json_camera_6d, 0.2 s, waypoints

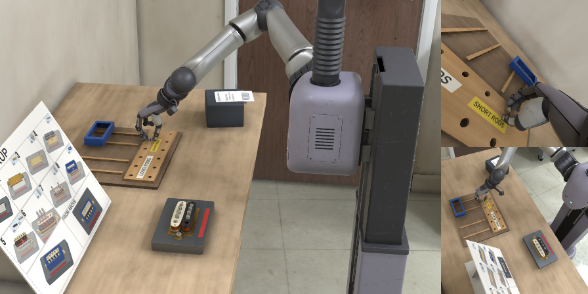R -199 -29 2069, -1 89 46, -96 -13 24, 15, tips 13 26 105, 20 53 106, 6 53 105, -9 34 55. Base. Camera 1809, 1 -89 -46
{"arm": {"position": [-0.199, -0.029, 2.069], "rotation": [-0.278, 0.439, -0.854, -0.961, -0.133, 0.244], "gripper": 0.015, "thumb": [0.013, 0.026, 0.105], "index": [0.020, 0.053, 0.106], "middle": [0.006, 0.053, 0.105], "ring": [-0.009, 0.034, 0.055]}, "base": [0.000, 0.000, 0.000]}

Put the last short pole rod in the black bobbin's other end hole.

{"arm": {"position": [-0.199, -0.029, 2.069], "rotation": [-0.278, 0.439, -0.855, -0.961, -0.133, 0.244], "gripper": 0.004, "thumb": [0.013, 0.032, 0.105], "index": [0.020, 0.047, 0.106], "middle": [0.006, 0.047, 0.105], "ring": [-0.009, 0.034, 0.056]}, "base": [0.000, 0.000, 0.000]}
